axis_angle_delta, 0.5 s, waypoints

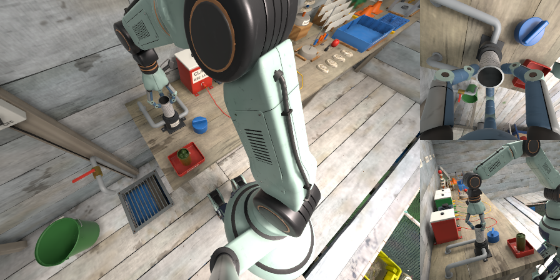R 501 146 186, -1 -2 -100, -100 7 1, 44, tips 0 -30 146, 27 15 146, -26 15 146. Base. Camera 31 179 645, 40 -22 -89, -48 -88 0

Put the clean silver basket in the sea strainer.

position: 0.0 0.0 -4.4; gripper: 3.0; thumb: 0.0 1.6 -0.6; index: -2.0 -1.1 -0.9; middle: 2.0 -1.2 -0.9
base: 0.0 0.0 0.0
